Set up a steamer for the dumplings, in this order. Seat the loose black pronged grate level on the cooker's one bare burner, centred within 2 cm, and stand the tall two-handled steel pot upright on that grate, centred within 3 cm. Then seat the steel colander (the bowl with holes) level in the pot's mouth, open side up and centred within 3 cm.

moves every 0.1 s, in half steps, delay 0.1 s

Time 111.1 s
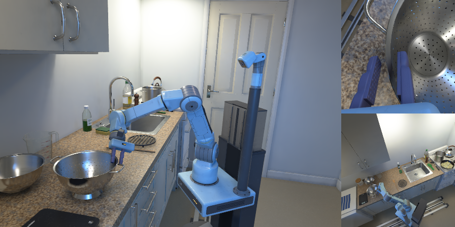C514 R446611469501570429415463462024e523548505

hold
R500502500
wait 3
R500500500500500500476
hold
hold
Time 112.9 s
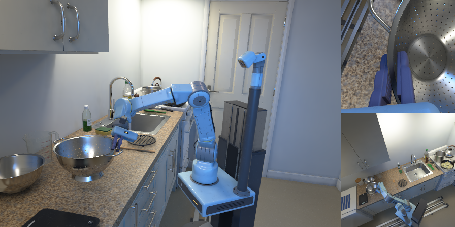C514 R448593467489569428414457472008e531543508

R554442521499514504500e568452587
R561460527497512503500e559450620
R554470529498510501500e538460626
R543478524499508502500e516472623
R537486518501506502500e496482629
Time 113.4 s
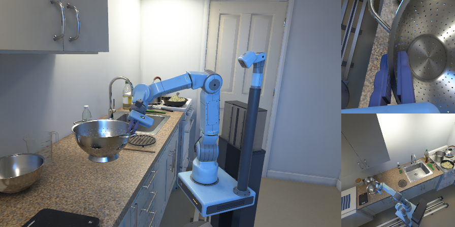C514 R462579474479568430411457484008e548531533

R537486518499504502500e477492639
R538486519498506501500e472502635
R547476527497508503500e487508625
R559474528499508502500e505512603
R558474530499510502500e519512584
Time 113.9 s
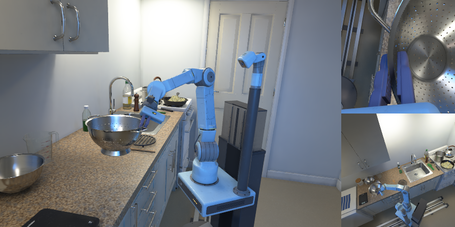C514 R474575479474568432410457491008e545529567

R564474532499512502500e529514576
R573472536499512502500
R564476532499510502500
R546484523499508502500
R524492513
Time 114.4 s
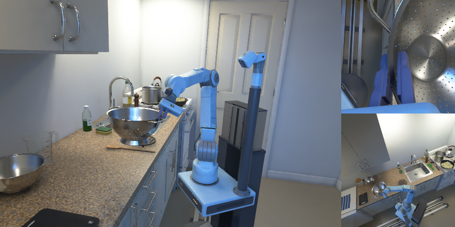C514 R491568488466568435410456501008e555533586

R509498505
hold
hold
hold
B499498498
B497496494
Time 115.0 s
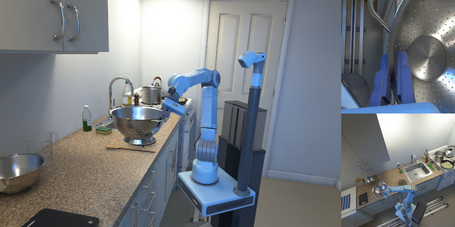C514 R493568489466568435410457502008e558534588

B495492489
B492487483
B489483477
R501498502501500504500 B487479472
B486475468
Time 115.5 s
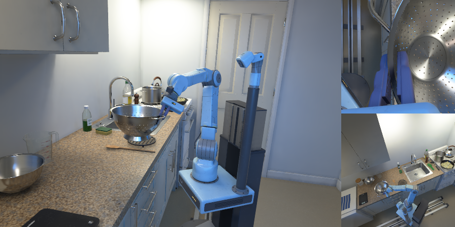C514 R490568499463568437410457506008e561534595

B484471463
B482466459
B481461455
B480456450
B481452447
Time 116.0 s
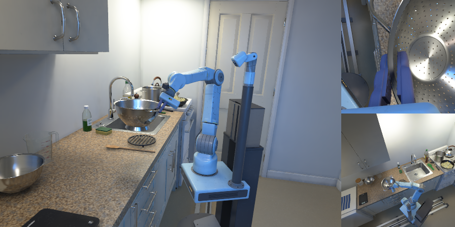C514 R485568531454568443412456519008e569534615

B482448444
B483444441
B484440439
B486435437
B490433435
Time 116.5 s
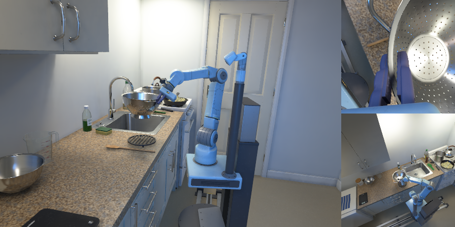C514 R481568582442568455419456538008e582534646

B493432434
R501498498 B495429432
B499428433
B503430434
B507431434
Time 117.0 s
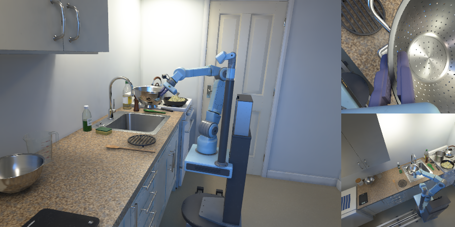C514 R484568647433568471431456557008e597534683

B510433435
R498498499501500502500 B512435436
B516440439
B518443441
B518447444
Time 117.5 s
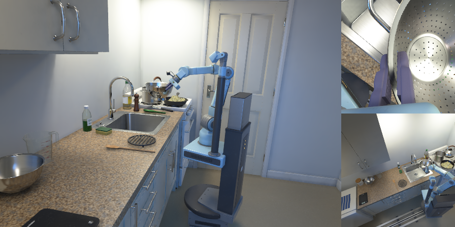C514 R492568709427568488447456573008e610534716

B520451447
B520457451
B519462454
R502498499 B519466458
B518471463
